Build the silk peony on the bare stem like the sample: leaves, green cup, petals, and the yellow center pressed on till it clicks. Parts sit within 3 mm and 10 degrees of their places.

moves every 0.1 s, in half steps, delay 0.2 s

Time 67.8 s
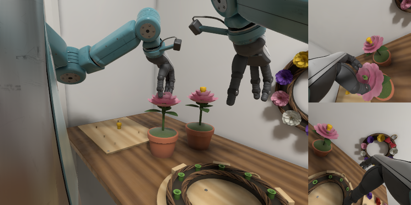C515 R552524355500600500583500556096t515488623i521606624m504606625e550500274 L509531407500600500459500409058t515489625i524417626m507415625e434512402

hold
Lt500505500i500495500
Lt500506499i501495499
Li501495499
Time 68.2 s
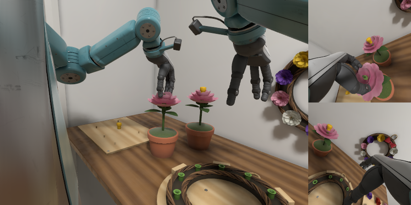C515 R552524355500600500583500556096t515488623i521606624m504606625e550500274 L509531407500600500459500409059t515490625i523417626m507415625e434512402

Li500498500
Lt500501500i500501500
Lt500499501i500502501
L500488500t500493501i500507500m500506500
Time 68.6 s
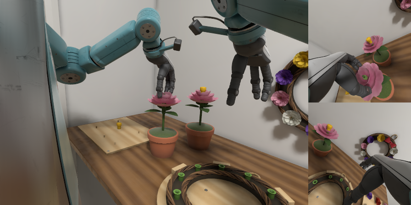C515 R552524355500600500583500556096t515488623i521606624m504606625e550500274 L509531407500600500459500409066t515495624i524412625m507415625e434512402

L500466500t500487500i500512500m500511500
L483458517i500512500m500512500
L457470545t500489500i500507500m500505500
L433486571t500497500i500505500m500505500
